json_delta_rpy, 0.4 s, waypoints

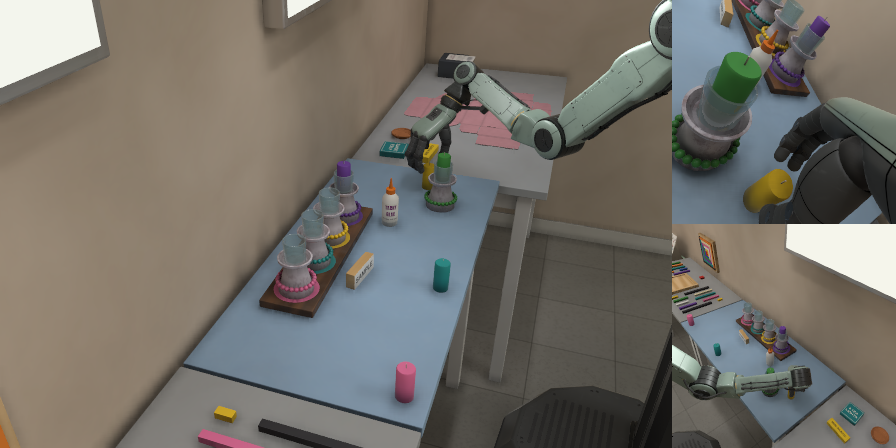R 630 -231 897, 0 0 -100, 63 78 0, 51, tips 19 21 148, 31 91 150, 8 91 150, -13 48 79. Base. Camera 151 1353 1699, 38 -77 -52, -90 -44 -1

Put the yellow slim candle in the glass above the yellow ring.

{"arm": {"position": {"x": 0.4, "y": -0.5, "z": -3.4}, "rotation": {"roll": -0.1, "pitch": -0.1, "yaw": 0.0}, "grip": 0.41, "thumb": {"thumb_x": 0.0, "thumb_y": 4.0, "thumb_z": 0.0}, "index": {"index_x": 0.0, "index_y": -3.0, "index_z": 0.0}, "middle": {"middle_x": 0.0, "middle_y": -3.0, "middle_z": 0.0}, "ring": {"ring_x": 0.0, "ring_y": 0.0, "ring_z": -0.5}}, "base": {"forward": 0.1, "left": 0.0, "turn_left": 0.0}}
